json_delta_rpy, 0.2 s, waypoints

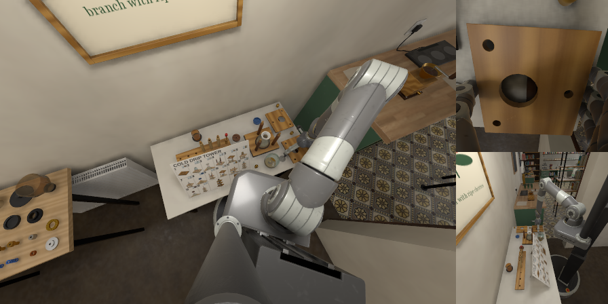R 519 -167 28, 0 0 -100, 63 -78 0, 150, tips 0 -88 176, 30 85 178, 0 85 178, -30 85 178. Base. Head 17 69. Camera -6 173 995, 35 10 -93, 29 -96 0

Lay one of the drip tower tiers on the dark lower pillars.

{"arm": {"position": {"x": 0.4, "y": -0.2, "z": 1.4}, "grip": 0.87, "thumb": {"thumb_x": 0.0, "thumb_y": 19.8, "thumb_z": 6.1}, "index": {"index_x": 0.0, "index_y": -7.7, "index_z": 3.4}, "middle": {"middle_x": 0.0, "middle_y": -8.8, "middle_z": 3.3}, "ring": {"ring_x": 0.0, "ring_y": -8.8, "ring_z": 3.4}}, "base": {"forward": 0.2, "left": 0.0, "turn_left": 0.0}, "head": {"pan": -0.1, "tilt": 0.0}}
